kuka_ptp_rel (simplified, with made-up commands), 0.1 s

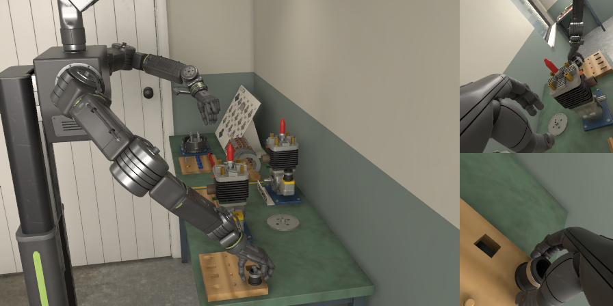R joints 54 59 -103 88 13 -28 84, 489 -336 36, 0 0 -100, 100 1 0, 46, tips 12 10 104, 20 69 105, 5 69 105, -9 34 55, -18 33 50. L joints 81 80 -95 113 130 -37 -62, 450 230 312, 12 -29 -95, -36 88 -31, 32, tips 13 -17 104, 20 -62 105, 5 -61 105, -9 -34 56, -18 -33 50. Torso joints 852. Base. Camera 248 -1393 776, 16 93 -34, 98 -17 -2

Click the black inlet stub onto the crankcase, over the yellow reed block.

R: GRIP(37.7)
R: SET_thumb({thumb_x 0.0, thumb_y 2.0, thumb_z 0.0})
R: SET_index({index_x 0.0, index_y -2.0, index_z 0.0})
R: SET_middle({middle_x 0.0, middle_y -2.0, middle_z 0.0})
L: GRIP(32.5)
